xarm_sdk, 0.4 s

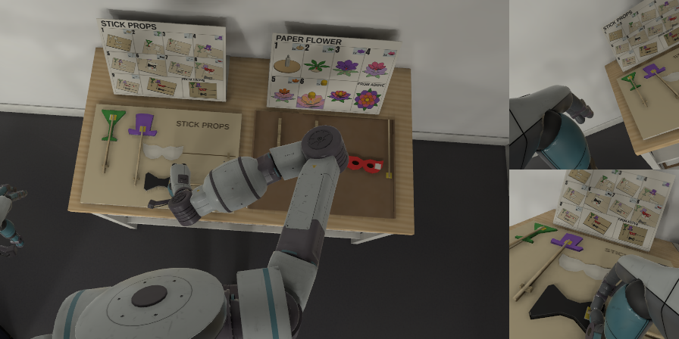R 506 57 24, 6 31 -95, 97 -24 -2, 0, tips 24 48 133, 28 65 135, 9 54 85. L 403 465 271, 0 0 -100, -100 0 0, 119, tips 21 14 152, 30 -130 154, 6 -130 154. Base. Camera 162 -167 1504, 23 -4 -97, -13 -99 1
right.set_servo_cartesian([506.3, 56.7, 23.5, -179.0, -18.4, 76.0])
right.set_gripper_position(0)
right.move_thumb(24.2, 48.1, 132.9)
right.move_index(28.3, 64.6, 134.8)
right.move_middle(8.9, 54.0, 85.4)
left.set_servo_cartesian([403.0, 464.5, 271.5, -179.9, 0.2, -90.1])
left.set_gripper_position(850)
left.move_thumb(21.4, 13.5, 151.9)
left.move_index(29.9, -129.6, 153.6)
left.move_middle(5.8, -130.1, 154.5)
base.move(0.0, 0.0, 0.0)

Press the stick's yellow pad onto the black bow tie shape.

right.set_servo_cartesian([507.1, 55.5, 16.2, -178.9, -18.3, 75.9])
right.set_gripper_position(2)
right.move_thumb(24.8, 49.4, 131.8)
right.move_index(28.4, 62.3, 134.0)
right.move_middle(8.9, 54.0, 85.2)
left.set_servo_cartesian([403.4, 464.7, 271.0, -179.9, 0.2, -90.1])
